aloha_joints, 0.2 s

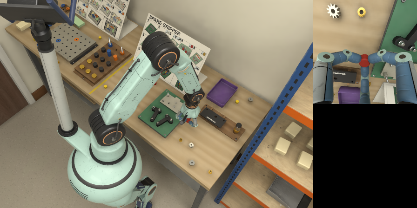R joints 23 27 125 7 22 -99, 344 -157 59, -1 0 -100, 35 94 0, 15, tips 0 -17 131, 14 8 130, -13 8 130. Torso joints 286. Base. Camera -328 -497 1322, 43 35 -83, 64 -77 0
[0.404, 0.475, 2.182, 0.125, 0.379, -1.732, 0.11, 0.000, -0.017, 0.131, 0.014, 0.008, 0.130, -0.013, 0.008, 0.130, 0.286, 0.000, 0.000, 0.000]

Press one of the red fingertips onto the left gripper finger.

[0.405, 0.474, 2.183, 0.126, 0.378, -1.734, 0.01, 0.000, -0.007, 0.124, 0.000, 0.000, 0.120, 0.000, 0.000, 0.121, 0.286, -0.005, 0.033, 0.000]
